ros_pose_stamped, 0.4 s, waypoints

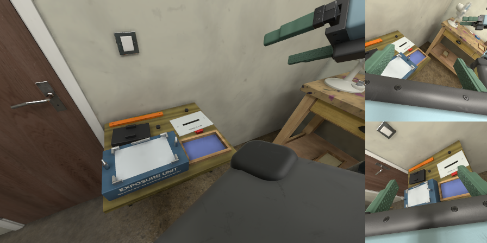R 276 -429 452, 87 -2 -49, -26 -87 -43, 110. L 415 51 484, 13 -95 -29, -96 -20 21, 110. Base. Head -40 42. Camera 172 -54 532, 57 -48 -67, -64 -76 0
right_pose: {position: {x: 0.2764, y: -0.4286, z: 0.4524}, orientation: {x: -0.832, y: 0.227, z: -0.491, w: 0.122}}
right_gripper: {position: 0.1100}
left_pose: {position: {x: 0.4148, y: 0.0512, z: 0.4840}, orientation: {x: 0.661, y: -0.456, z: 0.403, w: 0.439}}
left_gripper: {position: 0.1100}
base: {forward: 0.0000, left: 0.0000, turn_left: 0.000}
head: {pan: -0.700, tilt: 0.729}

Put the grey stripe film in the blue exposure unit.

right_pose: {position: {x: 0.2865, y: -0.4350, z: 0.4389}, orientation: {x: -0.836, y: 0.221, z: -0.488, w: 0.118}}
right_gripper: {position: 0.0700}
left_pose: {position: {x: 0.4141, y: 0.0510, z: 0.4854}, orientation: {x: 0.661, y: -0.456, z: 0.403, w: 0.439}}
